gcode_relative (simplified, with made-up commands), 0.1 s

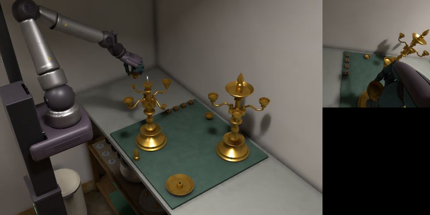R 468 134 357, 9 15 -98, 85 -53 -1, 25, tips 15 18 124, 15 71 125, 6 45 64, -10 42 58, -22 41 52. Base. Camera -218 -1239 1258, 42 69 -59, 85 -53 -3

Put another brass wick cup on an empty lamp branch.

G91 G1 X-2.9 Y-3.6 Z-3.9 A-0.2 B0.0 C1.1 S9.6
